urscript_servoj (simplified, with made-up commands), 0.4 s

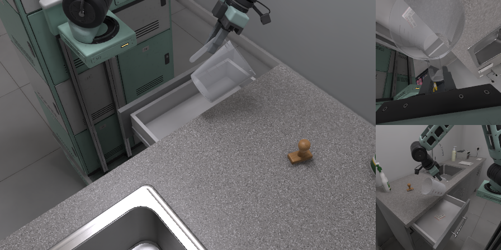R joints -43 23 -3 110 -21 76 -9, 546 53 208, -10 -57 -81, 87 -44 21, 22. Torso joints 748. Camera 1135 -498 873, -49 39 -78, 63 78 -1
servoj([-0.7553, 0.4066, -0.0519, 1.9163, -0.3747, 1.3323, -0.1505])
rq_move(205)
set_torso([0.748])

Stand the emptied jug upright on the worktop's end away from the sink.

servoj([-0.6614, 0.3887, -0.0443, 1.8616, -0.2657, 1.0983, -0.1876])
rq_move(227)
